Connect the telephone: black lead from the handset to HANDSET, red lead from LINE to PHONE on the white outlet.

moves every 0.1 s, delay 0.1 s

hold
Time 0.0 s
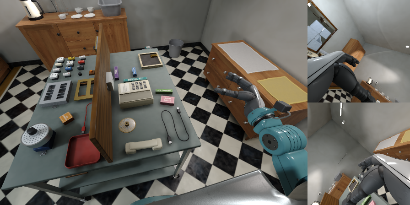C549 R564580341425500566565511575096t515488623i524605624m506606625e593601223 L360598265506499600591540495096t515512623i524395624m506394625e426591167

hold
Li501500500
Li502500500m501500500
Lm502500500
hold
hold
Li501500500
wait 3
Ri501500500
Ri502500500m501500500
Rm502500500
Rm502500500
hold
Ri501500500
hold
hold
B500498501
B498493504
B496486507
B495478511
B493471515
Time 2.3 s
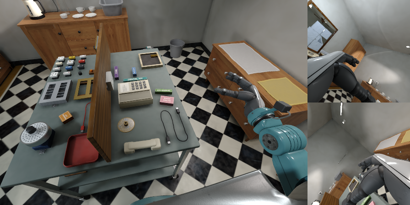C549 R564580341425500566565511575096t515488623i524605624m506606625e593601223 L360598265506498600592540495096t515512623i524395624m506394625e425591167

B492465518
B491459521
B489454524
B488449527
B487444530
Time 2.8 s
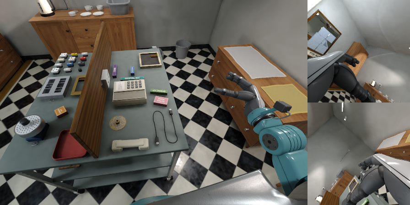C549 R564580341425500566565511575096t515488623i524605624m506606625e591601222 L360598265506499600591540495096t515512623i524395624m506394625e422591167

B487440532
B486437533
B486435534
B485433535
B485432536
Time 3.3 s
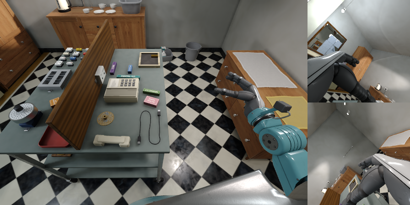C549 R564580341425500566565511575096t515488623i524605624m506606625e590602222 L360598265506498600591540495096t515512623i524395624m506394625e421591168

B485432536
B485432535
B486433535
B486435534
B486438533
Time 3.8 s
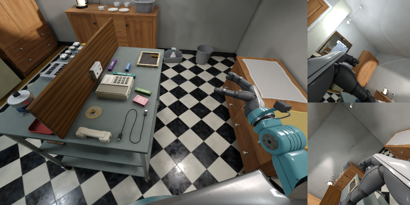C549 R564580341425500566565511575096t515488623i524605624m506606625e590601222 L360598265506498600591540495096t515512623i524395624m506394625e421591168

B487441531
B488445529
B488450526
B489455523
B491460521
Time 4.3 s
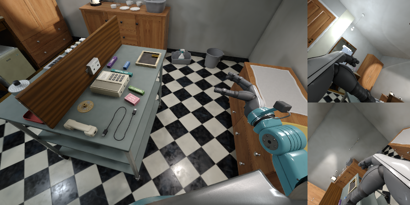C549 R564581341425500566565511575096t515488623i524605624m506606625e590601222 L360598264506499600591540495096t515512623i524395624m506394625e422591167

B492466518
B494473514
B495480510
B497487507
B499494504
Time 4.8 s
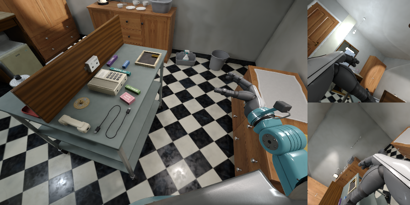C549 R564581341425500566565511575096t515488623i524605624m506606625e592601223 L360598264506499600591540495096t515512623i524395624m506394625e425591167

B502497503
B509493506
B518485511
B526478517
B534472523
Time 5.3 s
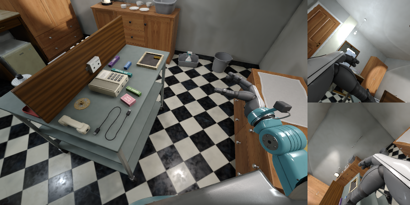C549 R564580341425500566565510575096t515488623i524605624m506606625e593601222 L360598265506498600592540495096t515512623i524395624m506394625e425591166

B540468527
B545464530
B548461532
B550460533
B551460534
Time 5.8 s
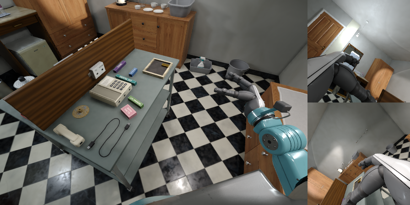C549 R564580341425500566565511575096t515488623i524605624m506606625e592601219 L360598264506499600591540495096t515512623i524395624m506394625e423591164

B550460533
B547462531
B543465529
B538469526
B532474522
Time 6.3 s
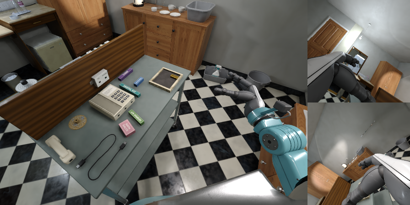C549 R564581341425500566565511575096t515488623i524605624m506606625e592601220 L360598264506499600591540495096t515512623i524395624m506394625e424591165

B525480517
B517487511
B508494505
hold
hold
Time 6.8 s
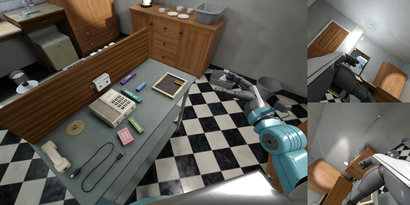C549 R564581341425500566565511575096t515488623i524605624m506606625e593601223 L360598264506499600591540495096t515512623i524395624m506394625e426591166

hold
hold
hold
hold
R499500500500499499500i500498501 Li500502501
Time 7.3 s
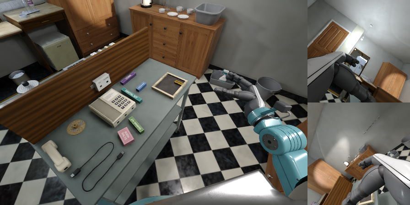C549 R564580341425500566565511575096t515488623i524605624m506606625e593601223 L360598264506499600591540495096t515512623i524395624m506394625e426591167

R495503501500496496500t500505501i500491501m500494500 L504502501497500500500t500495501i500509501m500506500
R489507501500492493500t500511501i500485501m500488500 L508505503494501500500t500489501i500515501m500512500
R483510502499487489500t500511501m500488500 L511507504492501500500t500489501m500512500
R477512503499483485500t500513500i500490499m500488500 L513509505491501500500t500487500i500510499m500512500
R474515504499481483500t500512500i500489500m500488500 L515511506489502500500t500488500i500511500m500512500
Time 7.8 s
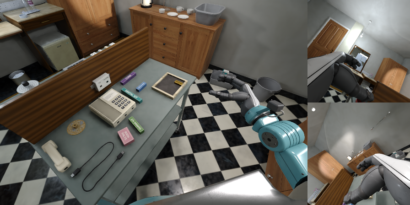C549 R558584342416511554554503584079t515498624i524591626m506595625e603597227 L364600266507507599591539491079t515502624i524409626m506405625e427590165

R472515504500480483500t500512500i500488500m500488500 L517512507487502500500t500488500i500512500m500512500
R471514503500479483500t500513500i500487500m500488500 L518512507486502501500t500487500i500513500m501512500
R471514503499479482500t500511500i500488500m500488500 L518513507485502501500t500489500i500512500m501512500
R471515504499480482500t500510500i500488500m500488500 L518513507485502500500t500490500i500507500m500512500
R471515504500480482500t500509500i500488500m500488500 L518513508486502500500t500491500i500505500m500505500
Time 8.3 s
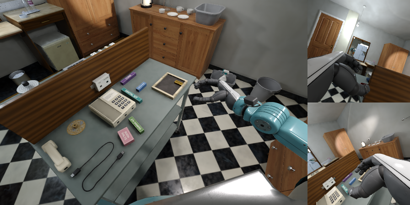C549 R542593342410540520518492598044t515516624i524573625m506577625e624580248 L373608269510532594591536478044t515484624i524427625m507423625e429587162

R472514503500481483500t500509500i500489500m500488500 L518512507487502500500t500496500i500503500m500505500
R474513503500482484500t500510500i500494500m500489500e499476548 L517511507487502500500t500497500m500503500
R474514504502482485500t500510500i500496500m500495500e489496539 L517512507487502501500t500500499i500501500m500501500
R471515503503480484500t500501499m500499499e480512534 L517513508487502501500t501489498i499506499m500505498
R467516502504479484500t501510497i499493498m500494498 L518513508486502501500t500498500i500501500m500501500
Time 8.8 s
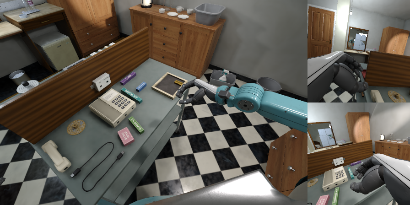C549 R528602343425565492481489598017t515530625i524561626m506562626e626567275 L383616273512554583590530467032t515478624i524431625m507430625e429586161

R465516501506478484500t500502500i500499500m500498500 L519513509486502502500t500493499i500504499m500504499
R465516501508478485500t501508499i499496499m500497499 L519513509486502502500t499503501i500497500m500499501
R465516501510479486500t501518494i499492497m500493496 L519513509486502502500
R466517501511480487500t499499501i500502501m500501501 L519513508486502502500
R466517501512480487500t499495502i501505501 L519514508486502503500
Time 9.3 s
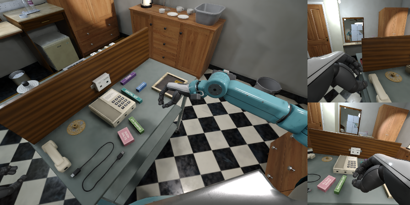C549 R511612343452585478442488580000t516542621i523553623m506556622e609578291 L393624277513574566588523457028t515474624i523432625m507432625e430591165

R467517501513480488500 L519513509486502503500e497513515
R467517500514480489500 L519514509486502503500e496514517
R468517499516480491500 L519513509486502503500e498515519
R469517499517480492500 L519513509487502503500e501515521
R470517499517481493500 L520514509487502504500e502515523
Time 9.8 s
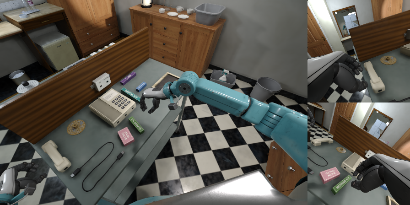C549 R494622343478597489414486549012t515533624i524560625m506560626e591582302 L403632281510589544585516450029t515475624i523431625m507431625e429598173

R470517499517481495500 L519515508486502504500
R470518498517480495500 L519514509486502504500
R471517498517480495500 L520514509486502504500
R471517498517480496500 L519514509486502503500
R471517499517480496500 L518514509487502503500
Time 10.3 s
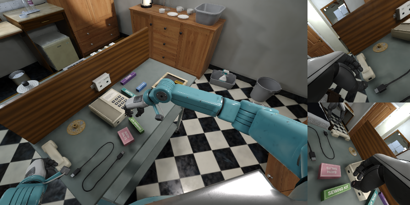C549 R478632343487598514401486510012t515533624i524560625m506560626e575584307 L413640285504598520582508444029t515475624i523431625m507431625e432606187

R472518498517480495500 L515512507487502504500
R472517498517480495500 L511509505488502505500
R476515499514483496500 L506507504490502505500
R481512499512487497500 L503505503491501504500
R487509499508490498500 L502503501493501503500
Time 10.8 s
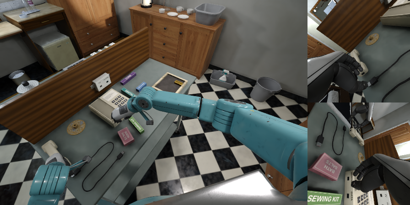C549 R464640343486592537404496473012t515533624i524560625m506560626e560584309 L419645287496600498580502440029t515475624i523431625m507431625e435611200

R492505499505494499500 L502503501495501502500
R496502500503497500500
R499501500501499500500 L500500500499500500500
hold
R500500500 L500500500
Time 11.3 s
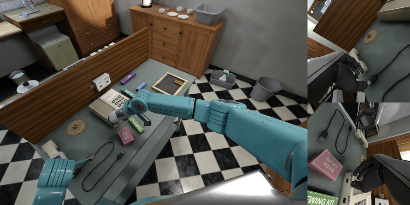C549 R461642343484589543406500465012t515533624i524560625m506560626e555584309 L419646287494599492580500439029t515475624i523431625m507431625e435612204

hold
R499510500
R499522500500499500500
R499529499
R500529499
R501524498
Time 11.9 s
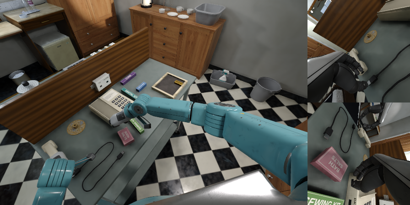C549 R460650343484589542407500464012t515533624i524560625m506560626e552586307 L419646287494599492580500439029t515475624i523431625m507431625e435612204

R503517495
R504509492
R506503491
R506499492
R504497496
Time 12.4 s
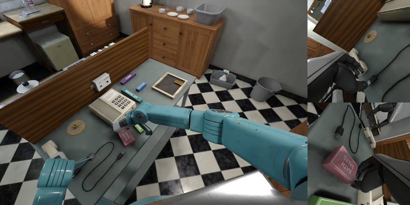C549 R462658340483589542407500464012t515533624i524560625m506560626e553589304 L419646287494599492580500439029t515475624i523431625m507431625e435612204

R500487499
R499476501
R500472495498505500500
R500475485494513500500
R501484479492519501500
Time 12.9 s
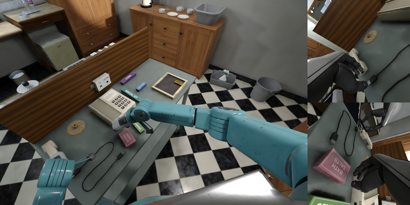C549 R463649338485589542406500466012t515533624i524560625m506560626e557588305 L419646287494599492580500439029t515475624i523431625m507431625e435612204

R500493477492522501500
R500499476492524501500
R500500476491524502500
R501501476491524502500
R501501476491524501500e493517476
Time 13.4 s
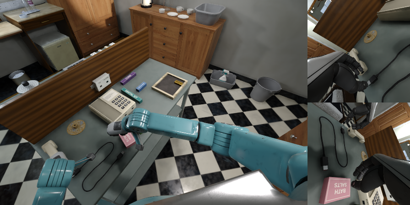C549 R464645325497595531400495506012t515533624i524560625m506560626e559598295 L419646287494599492580500439029t515475624i523431625m507431625e435612204

R500500476492524501500
R501500477492524501500
R501501478492522501500
R501501481493518501500
R501501486495514501500
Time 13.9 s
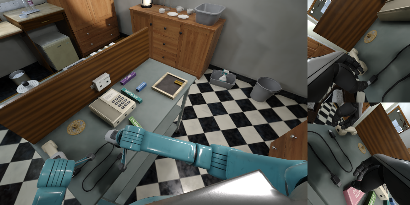C549 R465646312506599514412498548012t515533624i524560625m506560626e555606281 L419646287494599492580500439029t515475624i523431625m507431625e435612204

R500501491497509500500
R500500495498504500500
R500500499
R500500500500500500500
hold
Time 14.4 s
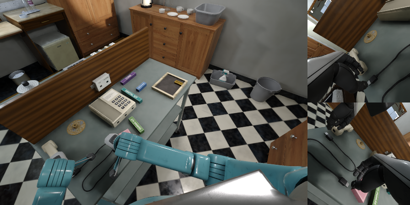C549 R465646308506599508421500561012t515533624i524560625m506560626e552608276 L419646287494599492580500439029t515475624i523431625m507431625e435612204

R500501500m500501500 Lt500499500m500501500
R498509498500499500500t500494500i500506500m500506500 L500509502t500498500i500499500e492499501
R497520495m500506500 L500521504500498500500t501491498i500503500m500504499e488498503
R496525494500499500500 L500525504t500499500i500502500m500501500e491499503
R497523496500499500500 L500522503500499500500t500494499m500503499
R499519498500499500500 L500518501t500504501m500499500
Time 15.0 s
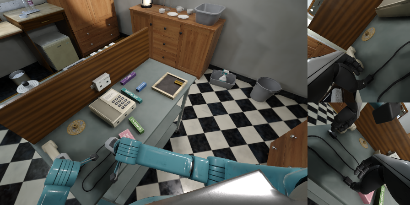C549 R464653306506599508420500560023t515528624i524566625m506566626e552609274 L419653289494599491581500441022t516470623i523432625m507434625e432612205

R500516499 L500516500t500503501
R500511500 L500511500m500498501
Lm500498501
Li501500501m500499501
Ri500502501
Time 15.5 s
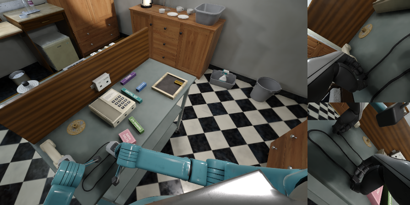C549 R463659306506599508420500559023t515527624i524565625m506566626e551609273 L419659289494599492581500441025t515473625i523434625m507433626e432612205

Rt500502500i500501501m500498500 Lt500499500i501499501m500501500
Rt500506500i500497501m500494500 Lt500494500i500504501m500506500
Ri500496500 Li500505500
Rt500505500i500495500m500494500 Lt500495500i500505500m500506500
Rt500505500i500494500m500494500 Lt500495500i500507500m500506500
Rt500500499i500494500m500499500 Lt500497500i500506500m500506500
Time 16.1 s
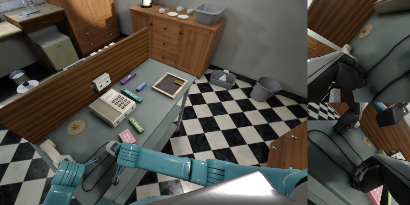C549 R463659306506599508420500559014t515532625i524562626m506561626e552609273 L419659289493599492581501441015t515468625i524437626m507438626e432612205

Ri500494500m500500499 Lt500500499i500507499m500500499
Rt501508498i500496499m500495498 L502504498499500499500t500496499i500504499m500503499
Rt502517495i499494497m500491496 Lt501487496i499506498m499506497
Rt503524492i498491496m500488495 Lt502479493i498509497m499510496
Rt502523492i498490496 Lt502476492i498511496m499511495
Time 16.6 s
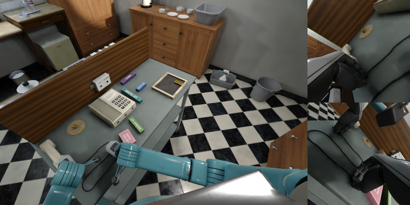C549 R463659306506600508420500559011t515533624i524559626m507559626e552609273 L419659289493600493581501441012t515467625i524441626m506441626e432612205

hold
Lt502478492i498512495
hold
Rt502521492 Lm499512495
L501503499
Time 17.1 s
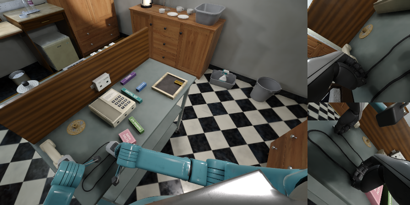C549 R463659306506599508420500559010t515534624i524559626m507559626e552609273 L419659289494600493581501441010t515466624i524441626m506441626e432612205

R503495500500499499500 L502494498
R505484502500498499500 L505480497
R508470505500495500500 L506465502499504500500
R511462506500493500500 L506456510499508500500e491500513
R515465508500488500500 L507462524500514500500
